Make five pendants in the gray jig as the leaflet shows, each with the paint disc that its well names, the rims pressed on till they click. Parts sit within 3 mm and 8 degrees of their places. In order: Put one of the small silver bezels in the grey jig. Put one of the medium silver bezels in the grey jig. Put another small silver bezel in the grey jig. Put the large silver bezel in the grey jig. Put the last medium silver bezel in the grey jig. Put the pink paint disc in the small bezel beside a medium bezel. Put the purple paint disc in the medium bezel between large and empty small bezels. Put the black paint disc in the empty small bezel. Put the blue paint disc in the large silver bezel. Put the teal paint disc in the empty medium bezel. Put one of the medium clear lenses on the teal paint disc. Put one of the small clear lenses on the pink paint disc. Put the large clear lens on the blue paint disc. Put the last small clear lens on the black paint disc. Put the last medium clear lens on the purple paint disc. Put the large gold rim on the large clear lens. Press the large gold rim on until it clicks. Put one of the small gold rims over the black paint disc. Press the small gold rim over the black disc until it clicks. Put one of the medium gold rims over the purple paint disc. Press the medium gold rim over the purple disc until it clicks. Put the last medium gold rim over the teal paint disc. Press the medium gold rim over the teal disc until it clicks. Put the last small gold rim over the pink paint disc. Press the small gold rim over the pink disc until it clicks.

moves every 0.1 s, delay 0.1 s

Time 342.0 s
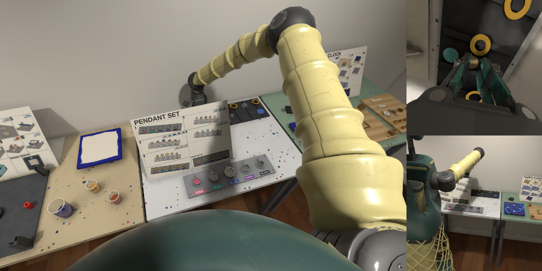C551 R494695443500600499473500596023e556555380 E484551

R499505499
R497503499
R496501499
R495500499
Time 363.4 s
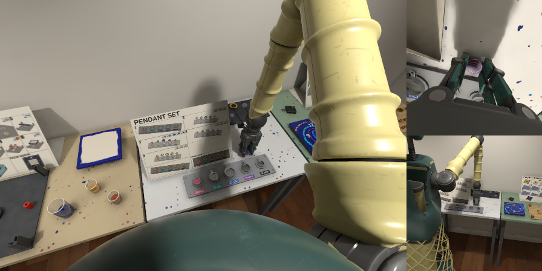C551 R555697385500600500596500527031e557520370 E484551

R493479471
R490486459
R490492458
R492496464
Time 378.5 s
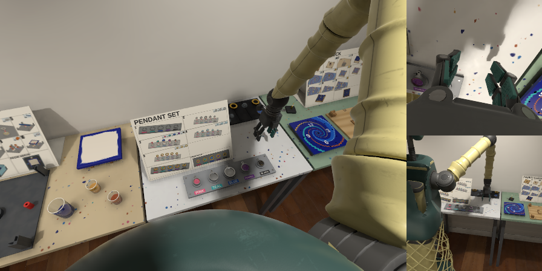C551 R579686407500600499596500527066e591517361 E484551

R508500553e515523506
R508499553e512525507
R509499552e508526508
R509500552e505528509
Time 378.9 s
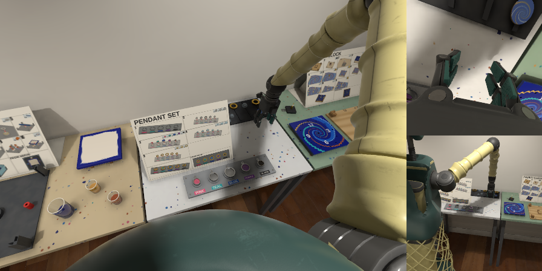C551 R583686430500600499596501527066e597528364 E484551

R509500552e502530511
R508502550e499531511
R507505544e497532511
R505509535
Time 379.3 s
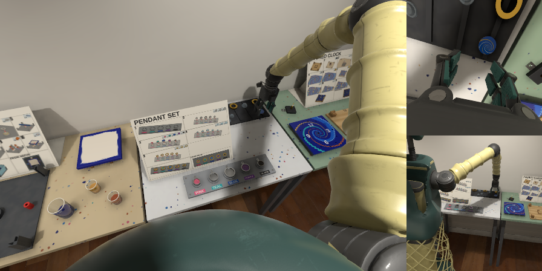C551 R587687451500600499596501527066e597542369 E484551

R503510523
R501509512
R500505504
hold
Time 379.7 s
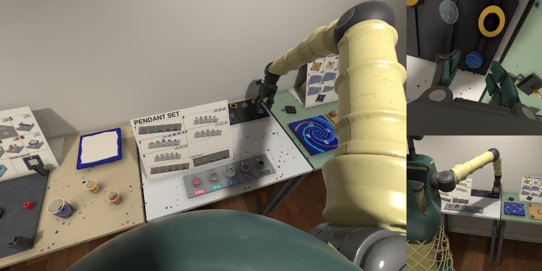C551 R589691458500600499596500527066e595549371 E484551

hold
hold
hold
hold
hold
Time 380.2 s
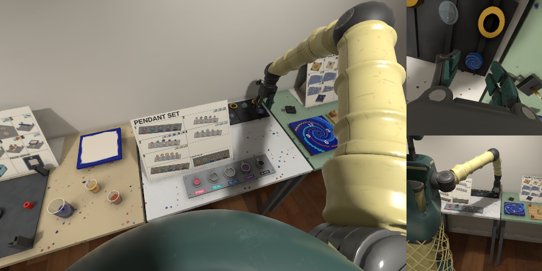C551 R589691458500600500596500527066e595549371 E484551

hold
hold
R498499499
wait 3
R499503501500500500486
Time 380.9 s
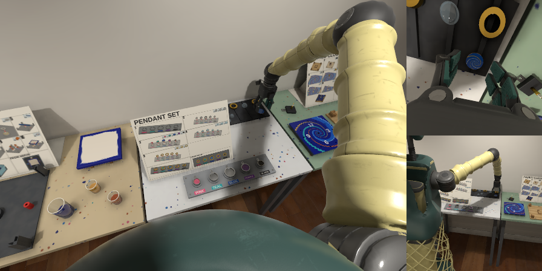C551 R588691458500600500596500527066e595549371 E484551

R498507502
R498511502
R498513501
R499510499
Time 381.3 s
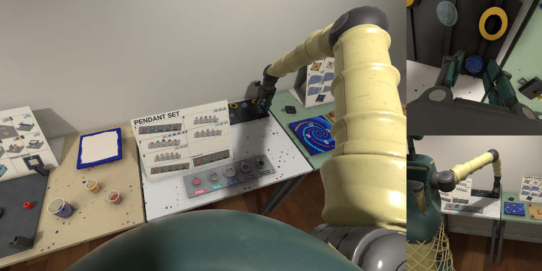C551 R588694459500600500596500527052e594552372 E484551

R499506499
hold
hold
R500499499500500500484
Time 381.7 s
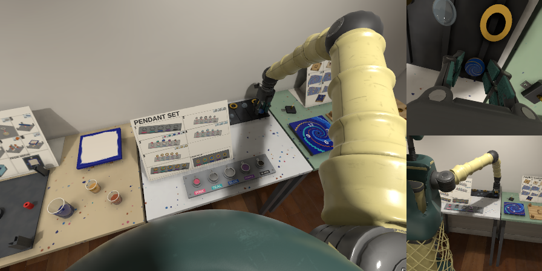C551 R588697459500600500596500527052e593554373 E484551

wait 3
R499499500
R499499500500500500495
hold
hold
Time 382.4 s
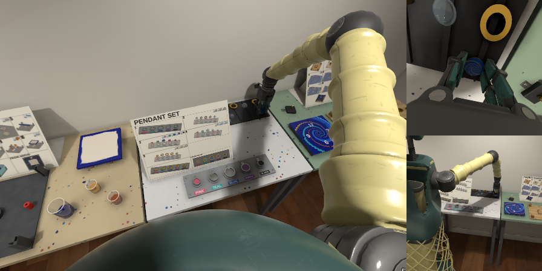C551 R588697458500600500596500527039e594554373 E484551

R500494499
R499487499
R497476495
R495469487
R489469473
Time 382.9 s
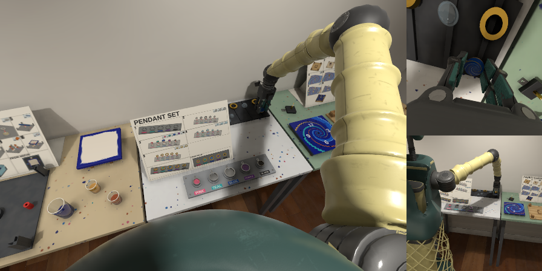C551 R587692458500600500596500527039e594549371 E484551

R483474460
R481481453e499457486
R480486450e497461486
R479491448e493465488
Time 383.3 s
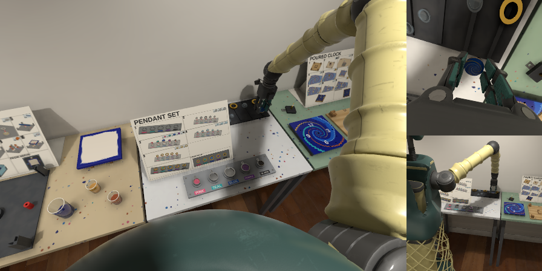C551 R581681443500600501596500527039e595531366 E484551

R479493448e488468490
R479495449e484470491
R478497448e481474493
R478499448
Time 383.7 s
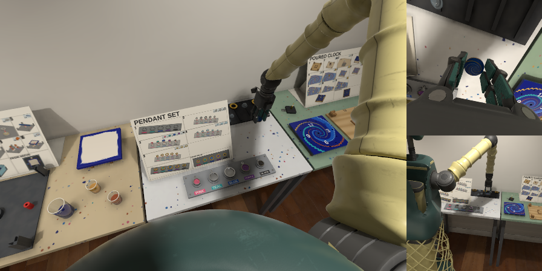C551 R571677419499600500596500527039e588513361 E484551

R478502448
R478503449
R477502449
R477502450
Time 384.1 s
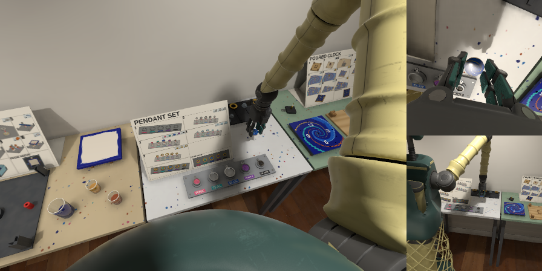C551 R562678400499600500596500527039e577507360 E484551

R475503451
R472506452
R469508455
R466511458
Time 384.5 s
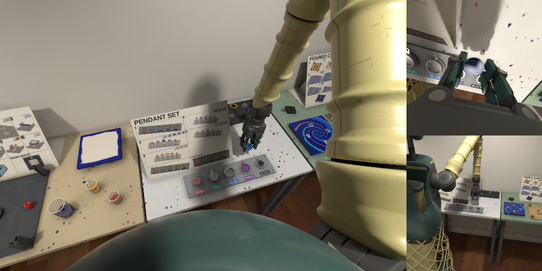C551 R551680379500600500596500527039e557503360 E484551

R465513461499500501500
R468514468
R472514475
R480511483
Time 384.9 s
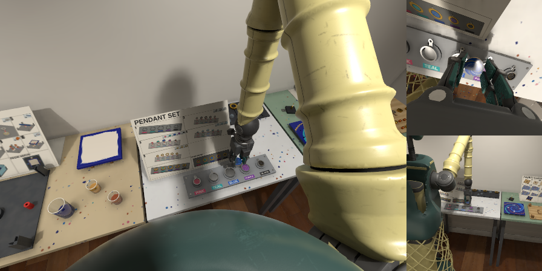C551 R536686362499600500596501527039e529508362 E484551

R488507489
R495503494
hold
hold
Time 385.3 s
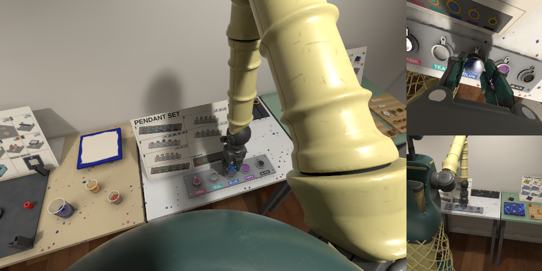C551 R531688358499600499596501527039e524510362 E484551

hold
hold
hold
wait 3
R499500500
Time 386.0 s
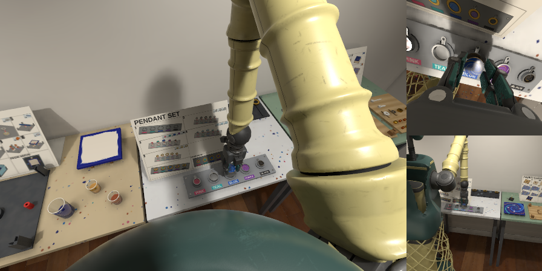C551 R531688358499600499596501527039e524510362 E484551

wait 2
R500501501
hold
R500500500
hold
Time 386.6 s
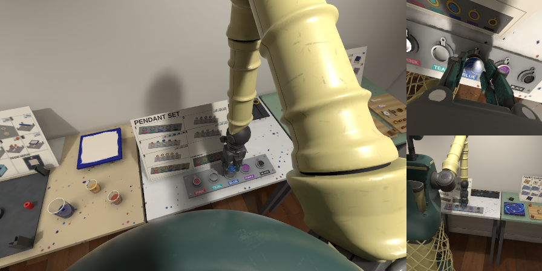C551 R531689358499600499596501527039e524511362 E484551

R499500499
R499504498
R499508498
R500510499
R500511499
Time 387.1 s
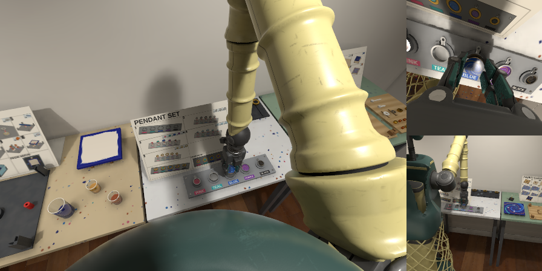C551 R530691358499600499596501527039e522513363 E484551

R500510499
R500508500
R500504500
hold
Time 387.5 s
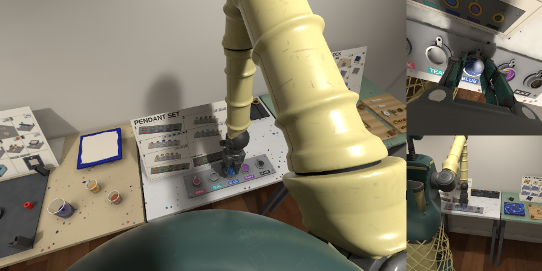C551 R531695357499600499596501527040e521517365 E484551

hold
R500500500
hold
hold
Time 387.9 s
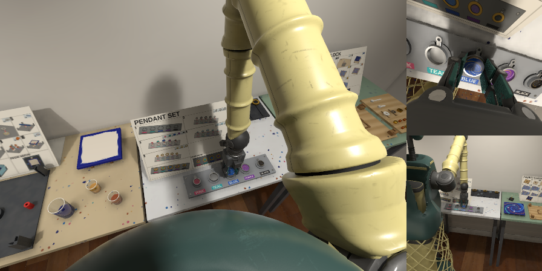C551 R531695357499600499596501527039e521517365 E484551

hold
hold
hold
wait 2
R500500500500500500510
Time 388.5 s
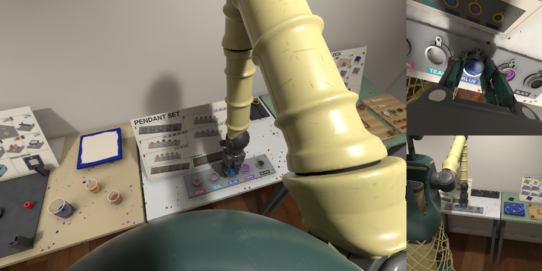C551 R531695357499600499596501527039e521517365 E484551

R500500500500500500508
hold
hold
hold
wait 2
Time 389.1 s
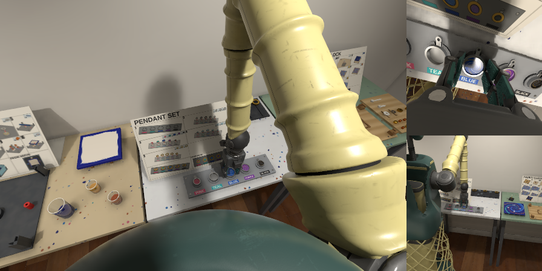C551 R531695357499600499596501527048e521517365 E484551

hold
hold
R500499499
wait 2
R500499500
R500495500
R500489501
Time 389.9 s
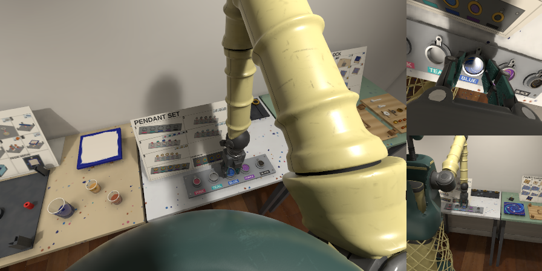C551 R531694357499600499596501527048e521516365 E484551

R503477504
R508468509500498500510
R519467520500492500500
R528472532500485500500
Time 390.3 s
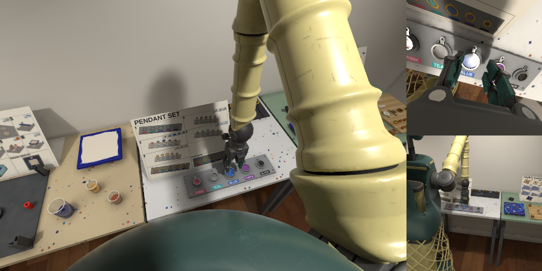C551 R534684360499600499595501530055e527507361 E484551

R533478541500482500500
R533485544500482499500
R530490547500482499500
R525493550500481500500
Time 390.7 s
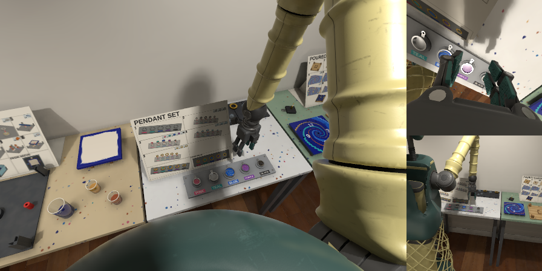C551 R547675377499600499584501554058e554498357 E484551

R518498552501481500500
R511504554501482500500e545525506
R500508556501482500500e535532511
R491510555501482500500e522535514
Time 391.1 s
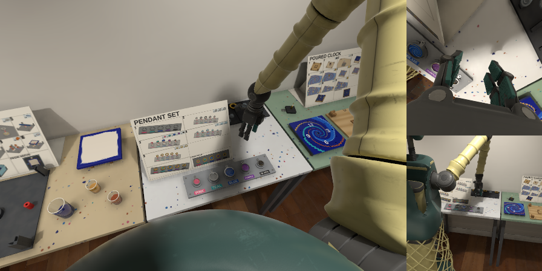C551 R554675400499600499566501575058e580505358 E484551

R484511553501482499500e509536517
R478511550501482500500e501536518
R470509547501482500500e492533518
R463508543501481500500
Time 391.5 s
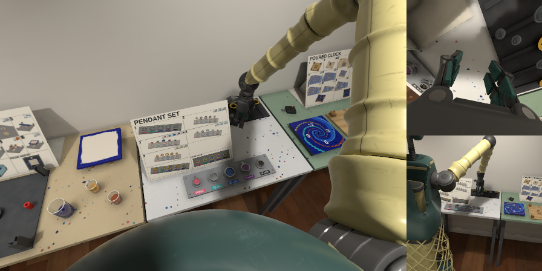C551 R548680422500600499544501590058e587521365 E484551

R454506533501481500500
R447504521501482501500
R442503509501482501500
R441504500501481500500
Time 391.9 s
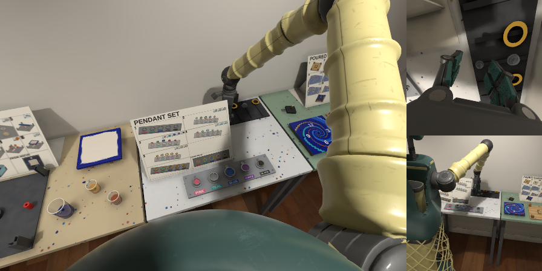C551 R526682436500600499514501599058e575534373 E484551

R442508493501481500500e466511509
R445513488501482500500
R453515487501482501500
R461515487500482501500
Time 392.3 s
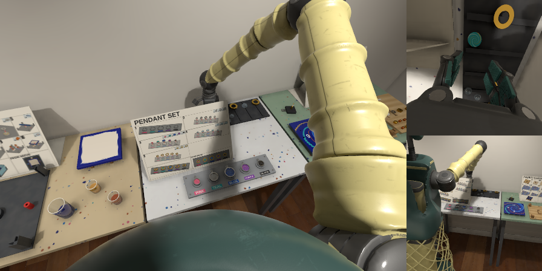C551 R504687432500600500486500599058e560539376 E484551

R473511490500487501500
R484508493500492500500
R492503497
hold
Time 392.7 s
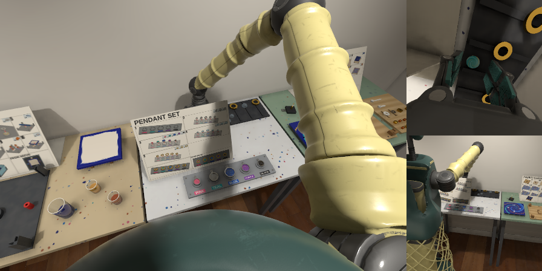C551 R495691430501600500473500596058e555542378 E484551

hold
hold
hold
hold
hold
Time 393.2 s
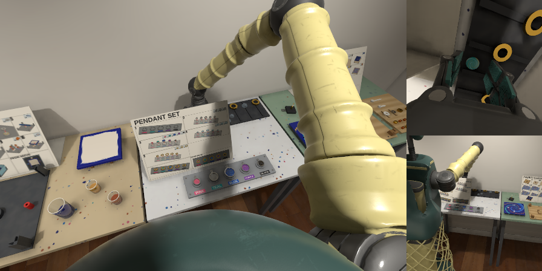C551 R495691430500600500473500596058e555542378 E484551

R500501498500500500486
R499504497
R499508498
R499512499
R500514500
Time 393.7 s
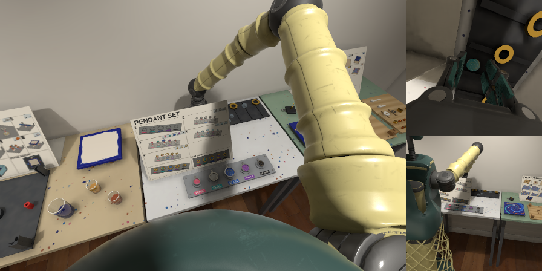C551 R495693429500600500473500596044e554543378 E484551

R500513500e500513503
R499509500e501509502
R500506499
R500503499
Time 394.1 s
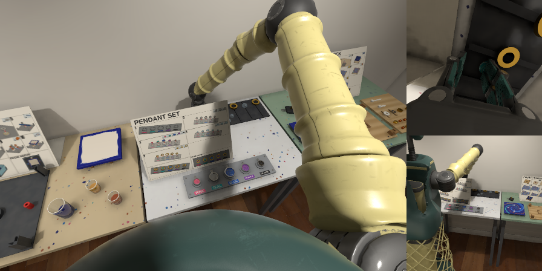C551 R495698429500600500473500596043e553548379 E484551

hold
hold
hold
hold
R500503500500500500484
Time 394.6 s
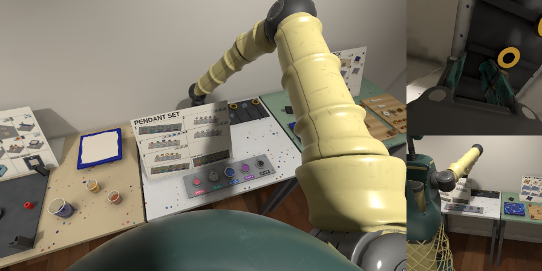C551 R495698429500600500473500596044e553548379 E484551

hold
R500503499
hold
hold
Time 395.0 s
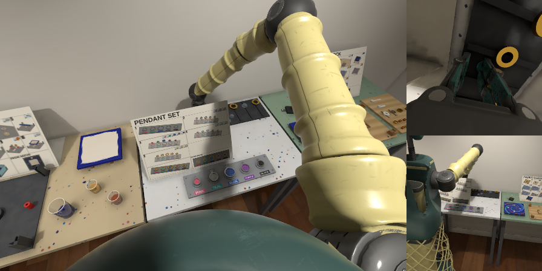C551 R495698430499600501473498596028e553547379 E484551

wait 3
R501503496498500499500
R502502494497500499500
R502502493496500499500
R503502493496500498500
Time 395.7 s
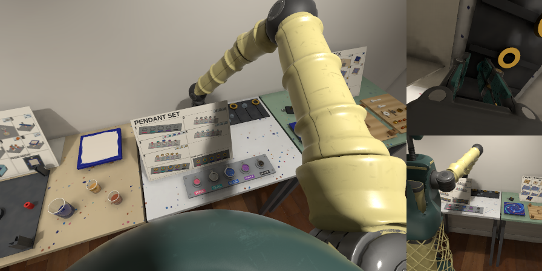C551 R495698428500600499473501596028e554547379 E484551

R503502493496499498500
R503502492496499498500
R502502492496500499500
R502502494496500499500
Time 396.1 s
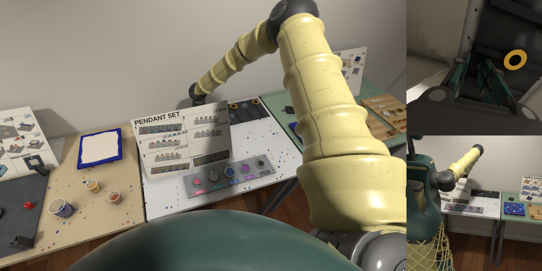C551 R496698426501600495473505596028e555548379 E484551

R501502496
hold
R500503499499500499500
R500503499
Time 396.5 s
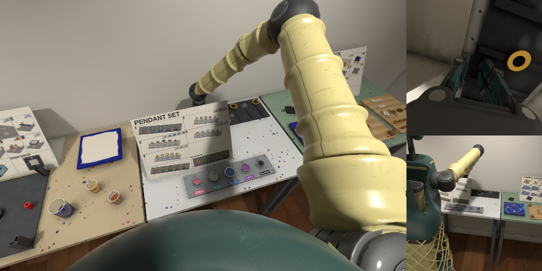C551 R497698425502600493473508596028e556548379 E484551

hold
hold
R500498500
R500495502
R498495507501501500500
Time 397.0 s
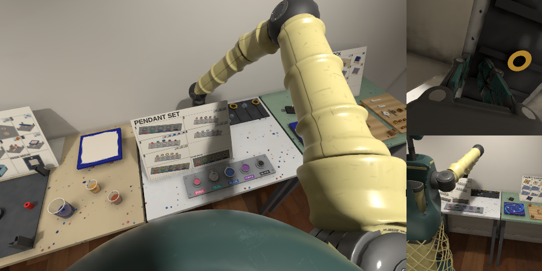C551 R497697425502600492473508596028e556548379 E484551

R497498511503501501513
R496500512505500501500
R497500510505500501500
R498500507504500501500
